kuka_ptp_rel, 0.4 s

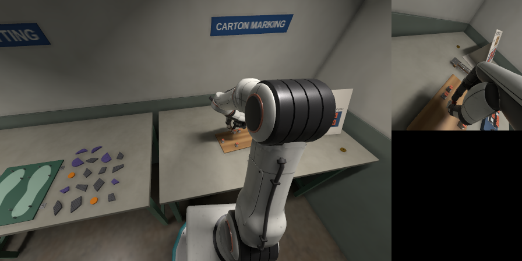R joints -1 15 115 -66 54 89, 608 -110 97, 2 -2 -100, 40 -91 3, 0, tips 22 49 176, 23 78 178, 9 62 92, -14 58 82, -31 59 74. Torso joints 463. Base. Camera 20 153 729, 67 -3 -74, -5 -100 0

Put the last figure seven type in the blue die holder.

PTP_REL {A1 2.64, A2 2.19, A3 -4.52, A4 1.13, A5 19.58, A6 7.93}
GRIP(0.3)
SET_middle({middle_x 0.1, middle_y 1.5, middle_z -1.0})
SET_ring({ring_x -0.9, ring_y 1.0, ring_z -0.9})
SET_little({little_x -0.2, little_y 0.4, little_z -1.3})
